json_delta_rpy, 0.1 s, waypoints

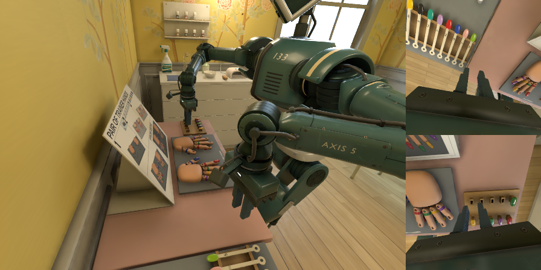R 363 -228 68, 0 -1 -100, 16 -99 1, 21. L 335 365 144, 0 -1 -100, 22 -97 1, 21. Base. Camera 495 621 488, -21 -84 -50, -97 22 4

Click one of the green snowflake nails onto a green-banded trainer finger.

{"right": {"position": {"x": -1.1, "y": -58.5, "z": -1.1}, "rotation": {"roll": -0.4, "pitch": 0.3, "yaw": -5.0}}, "left": {"position": {"x": 0.2, "y": 0.1, "z": 0.0}, "rotation": {"roll": 0.6, "pitch": -0.1, "yaw": -0.7}}, "base": {"forward": 0.4, "left": -0.3, "turn_left": 0.0}}
